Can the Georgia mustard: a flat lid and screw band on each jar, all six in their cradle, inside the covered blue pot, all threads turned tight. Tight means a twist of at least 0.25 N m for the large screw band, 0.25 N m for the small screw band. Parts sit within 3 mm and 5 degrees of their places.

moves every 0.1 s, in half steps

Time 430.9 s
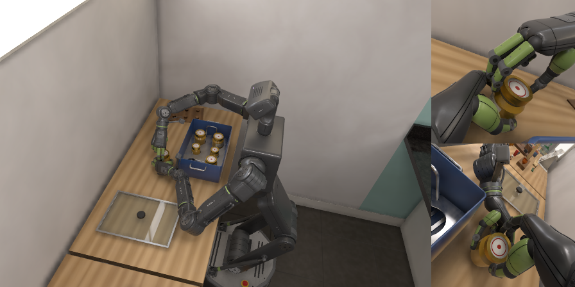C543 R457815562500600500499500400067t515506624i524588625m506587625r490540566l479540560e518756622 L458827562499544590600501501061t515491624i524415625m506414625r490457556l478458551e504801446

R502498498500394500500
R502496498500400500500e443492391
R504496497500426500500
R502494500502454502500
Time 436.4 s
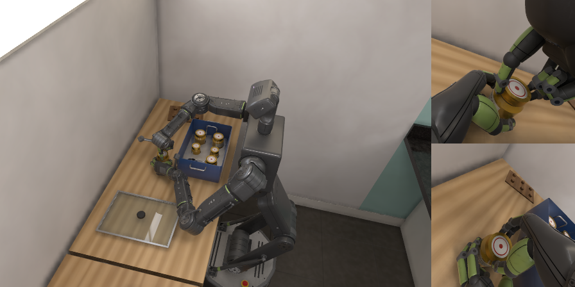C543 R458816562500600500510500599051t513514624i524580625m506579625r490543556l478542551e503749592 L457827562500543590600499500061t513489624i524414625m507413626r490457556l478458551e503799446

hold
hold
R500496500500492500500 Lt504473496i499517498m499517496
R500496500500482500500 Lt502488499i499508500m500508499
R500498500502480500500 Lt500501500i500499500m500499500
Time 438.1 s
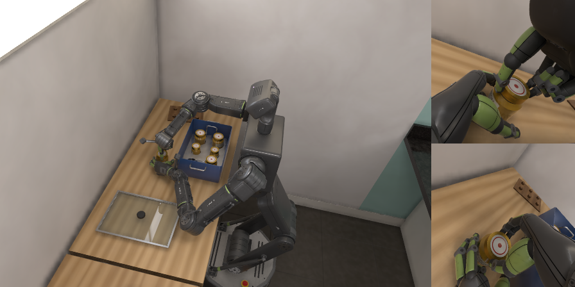C543 R457815562500600500495500600051t518513624i523581625m505578625r490543556l478542551e504748594 L457826561499543590600500501091t515506624i524401626m506401626r490460566l479461559e504800445

R502450500e500468502 L503488444e504494481
R504428499500496500500e502442500 L504484428e509474435
R508410500500486500500e508426509 L503476426
R512400500500474500500e515414513 L500468439498500500500
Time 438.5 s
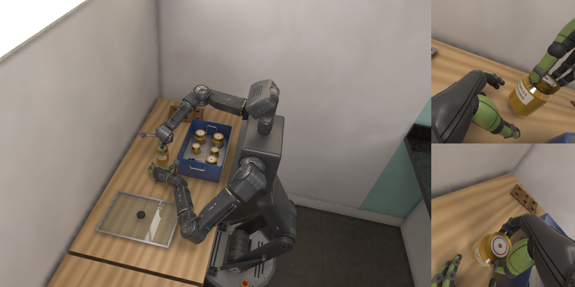C543 R458802562500600500490500600051t514514624i524580625m506578625r490543556l478542551e505737596 L457823547499543590600500501091t515506624i524401626m506401626r490460566l479461559e506795432

R520396500500466500500e525410521 L493470438486500501500
R531396502500462500500e531420530 L487478427469500500500
R547408503500460500500t503531493m500485496e540420537 L482484414455500499500
R566420503502458500500e553406532 L480486402445502499500
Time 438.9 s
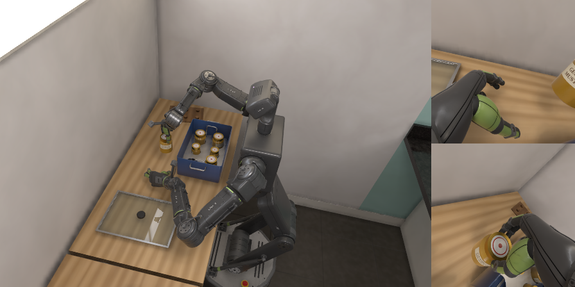C543 R464781561500600500464500593051t514514624i524580625m506578625r490543556l478542551e512718602 L454819531499560580600500502091t515506624i524401626m506401626r490460566l479461559e502778421

R586448501502460500500e556422535 L481488396438502498500
R600472500500460500500e550454545 L481488396436502499500
R602492501500460498500e541480549 L479488398435504501500
R597506503500462498500e531494543 L478492400435506501500
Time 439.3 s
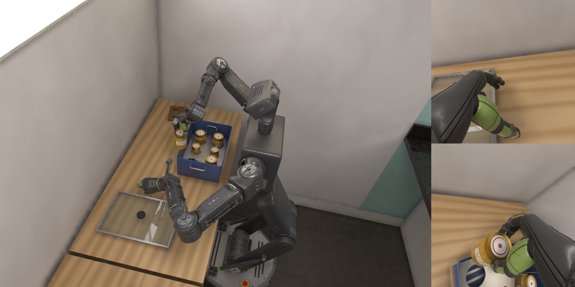C543 R484775561500600501437499578051t514514624i524580625m506578625r490543556l478542551e523707611 L450818507500589546600500500091t515506624i524401626m506401626r490460566l479461559e500758415

R578524502500470498500e518504529 L478494400437510501500
R555540501500482500500 L478492400439514502500
R533556499500492500500 L481494406454520503500
R514564499 L483496418472524502500
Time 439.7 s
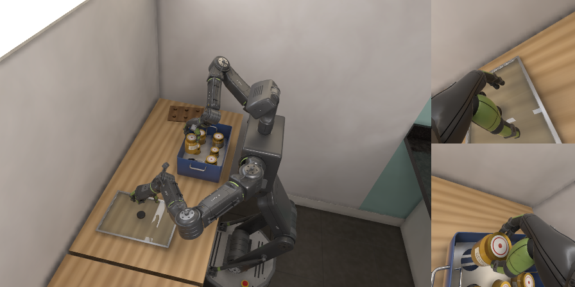C543 R496783562500600501426499567051t514514624i524580625m506578625r490543556l478542551e523709615 L445818485500600506600500490091t515506624i524401626m506401626r490460566l479461559e502750412

R504564499t504532493i498484498 L489498435488520500500
R502556500 L493496455496510501500
R502544502 L497496476
R503534504 L501496494
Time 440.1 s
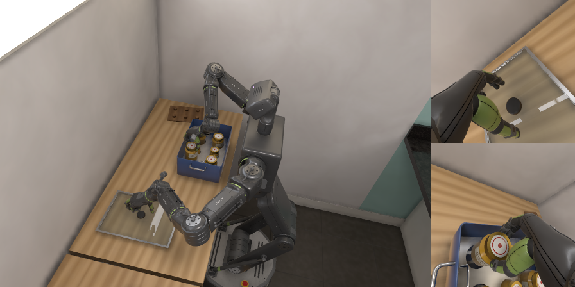C543 R496796561500600501426499567051t516514624i524581625m506578625r490543556l478542551e518717613 L443818474500600500598500481091t515506624i524401626m506401626r490460566l479461559e507749406

R503518504 L502496502
Re498500498
R502496502
hold
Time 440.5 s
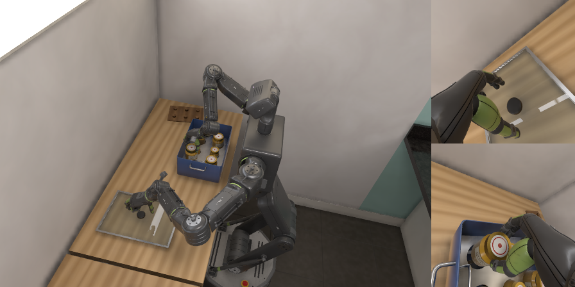C543 R496799561500600501426499567051t516514624i524581625m506578625r490543556l478542551e517718612 L443817474500600500598500481091t515506624i524401626m506401626r490460566l479461559e508749406

Lt500497500i500502500m500502500
R504506501 L500508502t500488500i500511500m500511500
R506522501 L496524503500502500500t500488500i500511500m500511500
R506534501 L496536501t500489500i500510500m500511500
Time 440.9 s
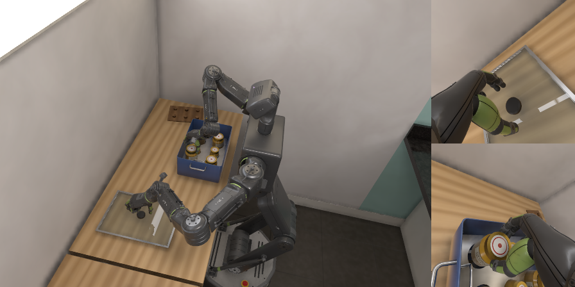C543 R497802561500600501426499567051t516514624i524581625m506578625r490543556l478542551e516720612 L442820474500600500598500481072t515496624i524410626m506409626r490460566l479461559e507750407

R504536501 L500540500t500499500i500500499m500501500
R504534501 L502534502498500502500t501490500i500505500m500505499r500500498l500499499
R506532501e490520490 L502524502t500496500m500505500r499500500l500499500
R505526503e493516493 L502510502i500506500m500505500
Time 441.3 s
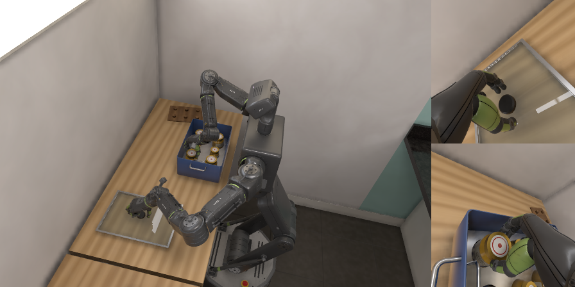C543 R497810561500600501426500567051t516514624i524581625m506578625r490543556l478542551e513726610 L442828474500600499598500480057t515488625i524416625m506416625r490460565l478461559e506753408

R505518503e495512495 Lt500492499i500506499m500505499r500499500
R503508504 L502498502t500501500i500501500m500501500r501500500
Lt500502500l501501500
R502498502500498500500 Lt500504500
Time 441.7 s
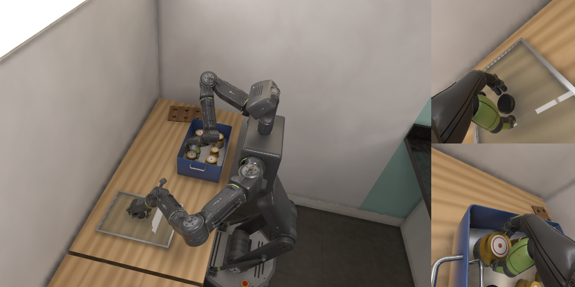C543 R498813561500600501426499567051t516514624i524581625m506578625r490543556l478542551e512727609 L442828474500600500598500481053t515487624i524419625m506419625r491460566l479461559e506754408

L502496502
Lr499500500
hold
R504502499t501521497i498489499m500490498
Rt500505500i500497500m500497500
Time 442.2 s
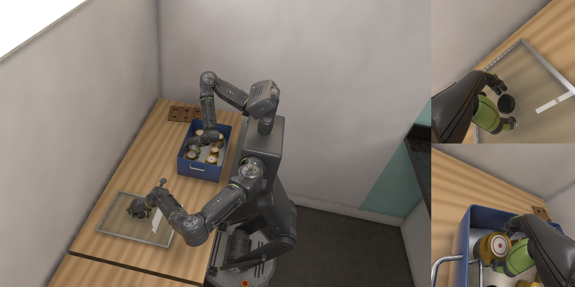C543 R497813561500600501426499567051t516514624i524581625m506578625r490543556l478542551e512727609 L442828474500600500598500481055t515488624i524418625m506418625r490460566l479461559e506753408

R502500502500502500500t500498500i500502500m500501500
Rt500497500i500504500m500504500
R502502502500500500500t500493500i500507500m500507500r500500501l500500501 L502498502
Rt500489500i500510500m500511500r500499502l500499503
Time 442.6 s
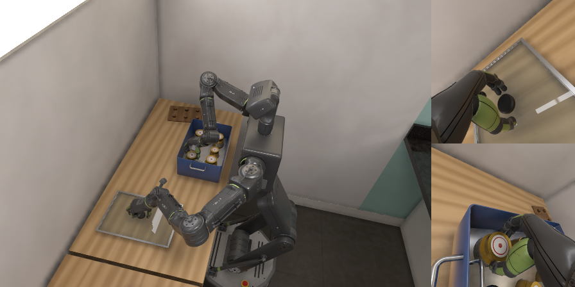C543 R497813561500600501426500567060t516509625i524585626m506583626r490543556l478542551e512728609 L442828474500600500598500481055t515488624i524418625m506418625r490460566l479461559e506753408

Rt500493500i500505500m500507500r500498506
Rt500498500i500501500r500499504l501498505
Rr500497504l500500503
Rt500502500r500498503l500500503 Lt500491500i500508500m500508500
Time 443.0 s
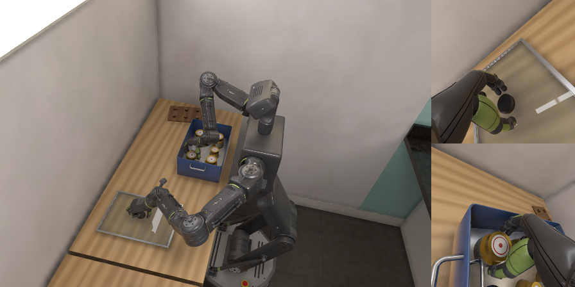C543 R497813561500600501426499567072t515503625i524590626m506590626r490541562l478540556e512728609 L442828474500600500598500481055t515488624i524418625m506418625r490460566l479461559e506753408

Rr500499504l500500502 L502498502500502500500t500488500i500512500m500512500
R502492502r500501503 Lt500488500i500512500m500512500
R502480502l500500501 L502496500500500500500t500497500i500501500m500501500
R502464502l500500501 Lt501494499i500502499m500502499r500500499l500499499
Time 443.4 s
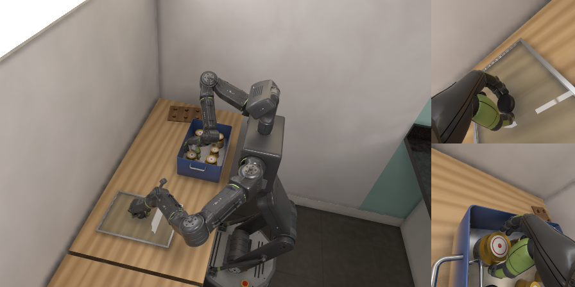C543 R497812561500600501426499567071t515504625i524590626m506590626r490540566l478540558e513727610 L442828474500600500598500480036t515479625i524428626m506429626r490460566l479461559e506753408

R505442503 Lt501482496i499507498m500507497r500500497l500500498
R503428504 Lt502472491i498513496m500513495l501500497
R499428504e528452517 Lr500500497l501500497
R490436512l501499501e533456522 Lt503471491i498515496m500514495r500500497
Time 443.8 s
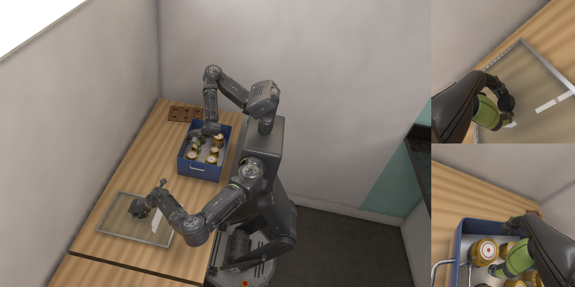C543 R497798562500600501426499567071t515504625i524590626m506590626r490540566l478540559e517718613 L442829474500600500598500480033t515477624i523429625m506430625r490460563l479461556e506753408

R473454528e535474534 Ll500500498
R454472544e534496544 L501492504r500500497l500500498
R435484560e535504550 L501478504t502476493i499513497m499511496l500499498
R425488571e534508548 L501456504t502478494i499512498m499511497r500499497l500499498
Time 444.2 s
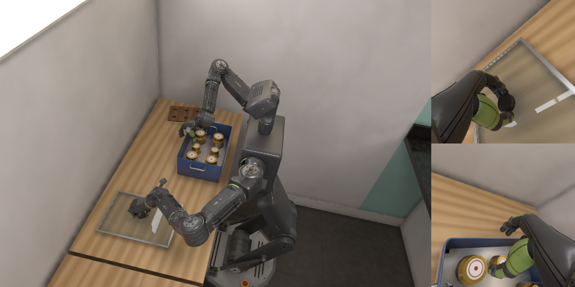C543 R487791570500600501426500567071t515504625i524590626m506590626r490540566l479539560e525715621 L442828474500600499598499480033t515477624i524429625m506430625r490460559l479460554e506753408

R423488573e531512541 L503428505t502475492i499514497m499512496l500499498
R425486573e525512532 L508402511500504502500t502472491i498515496m500514495r500499498l500499498e508464490
R425486573e517514523 L517394523500510500500r500499499e505462495
R423486573e509512516 L524398536500518500500r500499499l500499499e502466498
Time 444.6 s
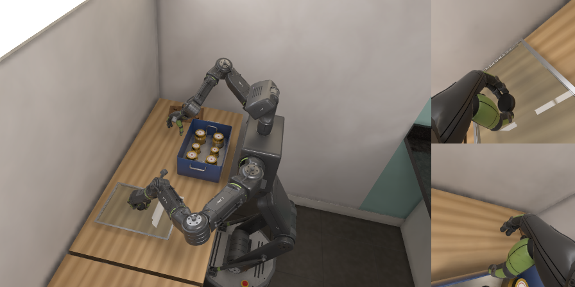C543 R470789585500600501426500567071t515504625i524590626m506590626r490540566l479539560e531717629 L443811476500600500597500477032t515477624i524429625m506430625r490459557l478459552e508747406

R421488573500500500500e502514510 L535414550500526500500i498515496r500499499e497472505
R421488573e497514505 L539426559500530500500r500499499e492474510
R423490571e489514498 L547440568500532500500e485478517
R428488566e484514493 L549450572502532500500e480482520
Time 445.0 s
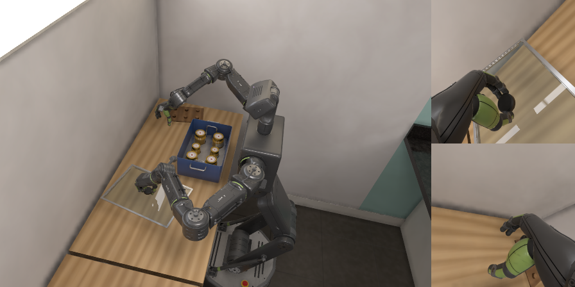C543 R453787601501600501426500567071t515504625i524590626m506590626r490540566l479539560e531720630 L451797487499600499590500457032t515477624i524429625m506430625r490458556l478458551e506742407

R436490558e482514489 L552460575502534500500e475484526
R448492545498500502500e482514489 L553468577500534500500e472484532
R464494532e483510489 L555474579500534500500e467484537
R478494521 L555476579500534500500e465486540
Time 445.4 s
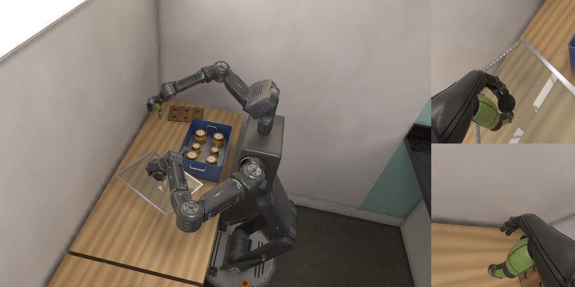C543 R441786611501600500426500567071t515504625i524590626m506590626r490540566l479539560e528722628 L462791504499600499577500436032t515477624i524429625m506430625r490458556l478458551e501738414

R492494510 L555478577500532500500e465484546
L557482578502532500500e464486552
L557482578502534500500e464490554
R502498502 L554482577500534500500e465490556
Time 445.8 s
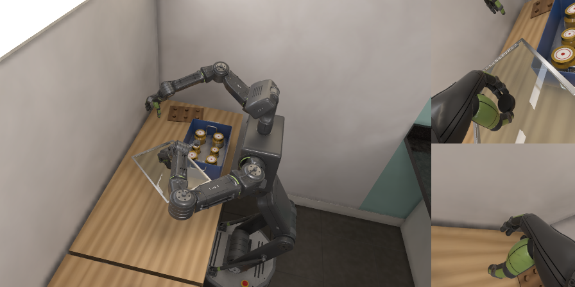C543 R439785613500600500426500567071t515504625i524590626m506590626r490540566l479539560e527723628 L473788520499600500559500419032t515477624i524429625m506430625r490458556l478458551e493736424

L553482577500534500500e466488562
L553484577500532500500e467488570
L555482579502532500500e470490573
L556482576502532500500t503471491r499499500e474492573
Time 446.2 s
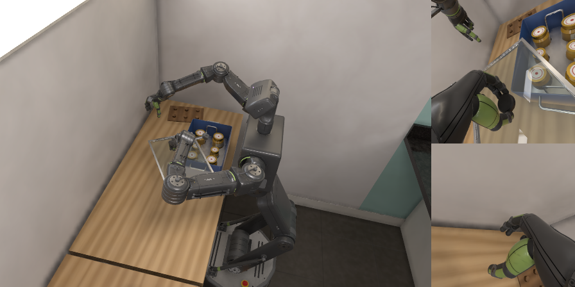C543 R439785613500600500426500567071t515504625i524590626m506590626r490540566l479539560e527723628 L485786537499600499537500407032t515477624i524429625m506430625r490458556l478458551e486733438

L556482574502534500500e479490576
R504496497 L554482575500534500500e482492579
R504496497 L553482577500532500500e484496583
L554482577502532500500e489500584
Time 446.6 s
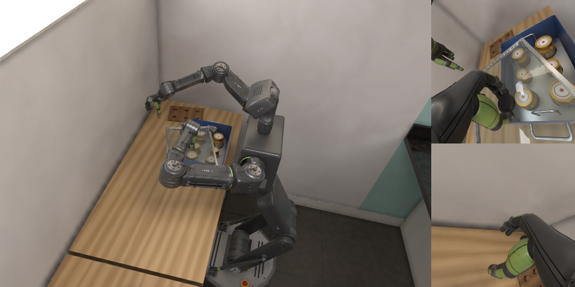C543 R439785613500600500426500567071t515504625i524590626m506590626r490540566l479539560e527723628 L496784554499600499513499401032t515477624i524429625m506430625r489457556l478458551e482732456

L554482577502534500500e493502583
L554482575500532500500e499498586
L556486576500530500500e504502591
L556490574502524500500e507508586
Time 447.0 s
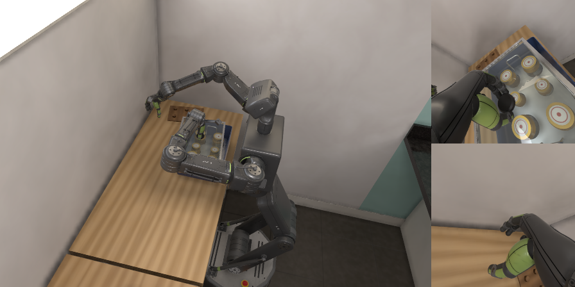C543 R439786613500600500426500567071t515504625i524590626m506590626r490540566l479539560e527723628 L507782571499600499489499401032t515477624i524429625m506430625r489457556l478458551e481732475

L548506564502516500500e509514572
L534524544502508500500e509516553
L519530521e504520530
L509524504e500518512
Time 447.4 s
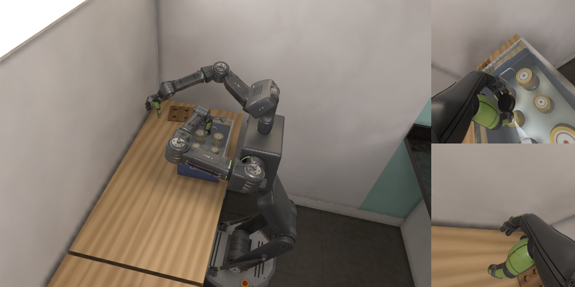C543 R439785613500600500426500567071t515504625i524590626m506590626r490540566l479539560e527723628 L515787582500600499481499402032t515477624i524429625m506430625r489457556l478458551e483735487

L501510496e501506504
L501500496500500500500
L504490497
hold
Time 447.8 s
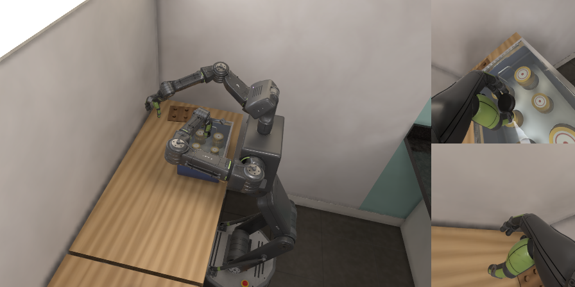C543 R439785613500600500426500567071t515504625i524590626m506590626r490540566l479539560e527723628 L515790582500600499481499402032t515477624i524429625m506430625r489457556l478458551e483736487

hold
hold
R501496496 L499492494
R503496493
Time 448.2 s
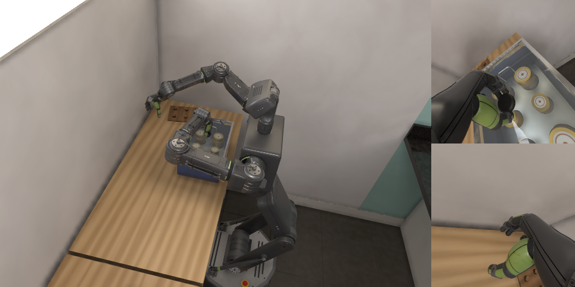C543 R439785613500600500426500567071t515504625i524590626m506590626r490540566l479539560e527723628 L515790582500600499481499402032t515477624i524429625m506430625r489457556l478458551e483736487

hold
hold
L504492497
Lt504471490i498516495m500513495
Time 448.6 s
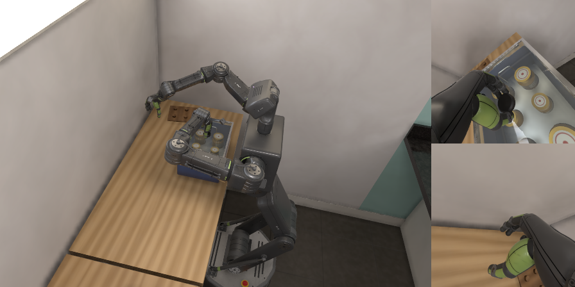C543 R439785613500600500426500567071t515504625i524590626m506590626r490540566l479539560e527723628 L515790582500600499481499402032t515477624i524429625m506430625r489457556l478458551e483736487

L504498497500500498500
L505508497500500492500
L505508497500500490500
L502502498498500492500
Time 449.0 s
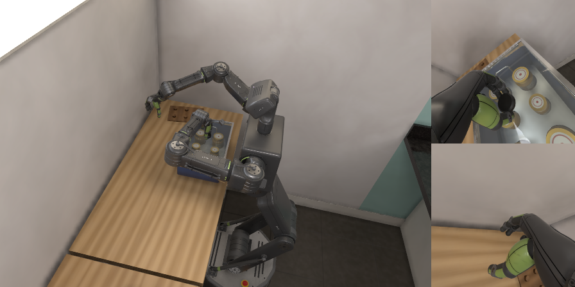C543 R439785613500600500426500567071t515504625i524590626m506590626r490540566l479539560e527723628 L515792582504600499481500402032t516477624i524429625m506430625r489457556l478458551e482739487

L500496498
L502500498
L502500498
L500500498
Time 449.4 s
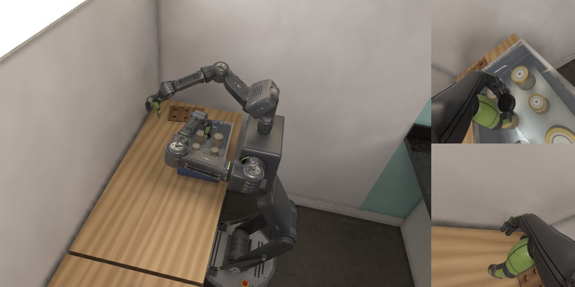C543 R439785613500600500426500567071t515504625i524590626m506590626r490540566l479539560e527723628 L515793582506600498481500402032t516477624i524429625m506430625r489457556l478458551e482740487

L497498496
L495498497
L496496499
L500498498502500502500
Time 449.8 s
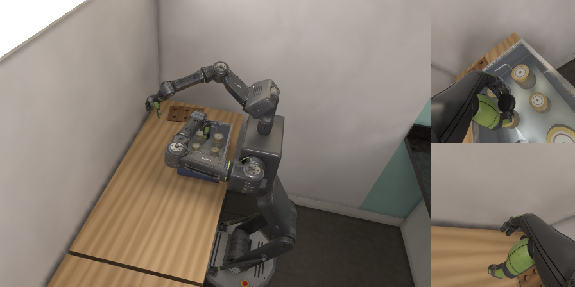C543 R439785613500600500426500567071t515504625i524590626m506590626r490540566l479539560e527723628 L514794582506600499481500402032t516477624i524429625m506430625r489457556l478458551e482741487

L504500497503500504500
L505500495501500506500
L507500496501500506500
L507500496501500504500
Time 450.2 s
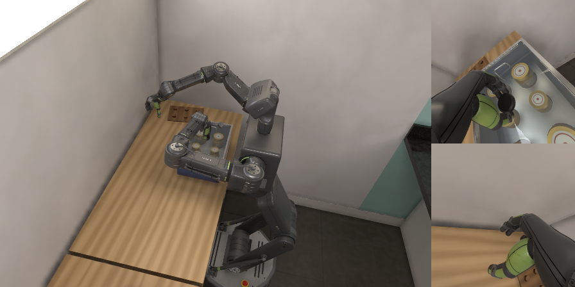C543 R439785613500600500426500567071t515504625i524590626m506590626r490540566l479539560e527723628 L514796582502600500481500402032t516477624i524429625m506430625r489457556l478458551e482741487

hold
L504494497500500502500
hold
hold
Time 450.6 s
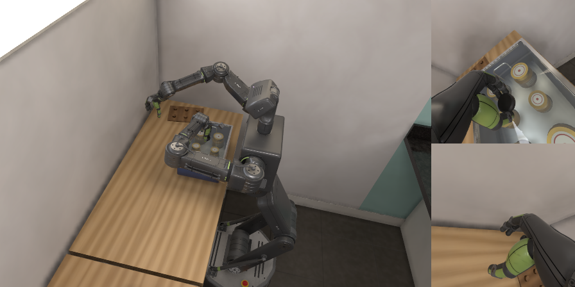C543 R439785613500600500426500567071t515504625i524590626m506590626r490540566l479539560e527723628 L515797582501600500481500402032t516477624i524429625m506430625r489457556l478458551e482741487

L503500495t502481495i498511498m500509497
Lt500495499i499502499m500502499
Lt500501500i500498500m500498500
Lt500503500i500497500m500497500
Lt500507500i500494500m500494500r500500501l500500501
Lt500514500i500487500m500486500r500501502l501502503
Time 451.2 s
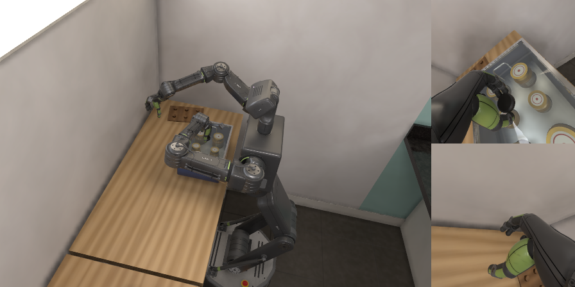C543 R439785613500600500426500567071t515504625i524590626m506590626r490540566l479539560e527723628 L515797582501600500481500402040t515481624i524425625m506426625r489457556l478458551e482741487

Lt500510500i500491500m500489500r500502506l501502505
L502496498t500505500m500494500r500501504l500501503
L502482498l500500502
L502464498m500501500r500500502l500500502
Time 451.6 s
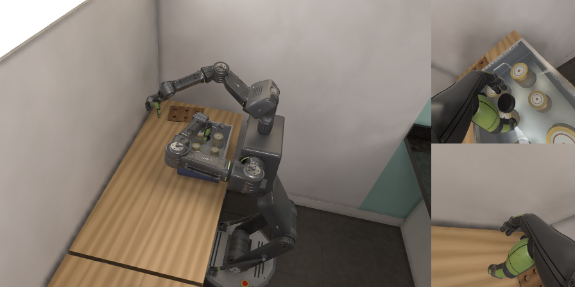C543 R439785613500600500426500567071t515504625i524590626m506590626r490540566l479539560e527723628 L515796582501600500481500402059t515490624i524416625m506416625r490459561l478460555e482740487

L502446498
L503438495r500500502e503464495
L509442482r500500502l501500502
L515452464r500500502
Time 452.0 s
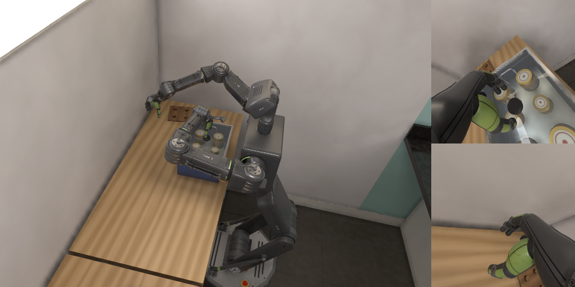C543 R439785613500600500426500567071t515504625i524590626m506590626r490540566l479539560e527723628 L515784580501600500481500402059t515490624i524416625m506417625r490459564l478460558e483733485

L525462442
L531468424r500501501l500500501
L536472417r500501501
L536474419
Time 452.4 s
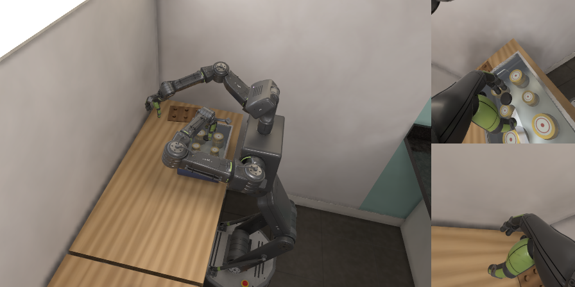C543 R439785612500600500426500567071t515504625i524590626m506590626r490540566l479539560e527723628 L521777566501600500481500402059t515490624i524416625m506417625r490460565l478461559e482728474

L533478430
L525482442e503484454
L519486455e503488463
L514490469e503492475
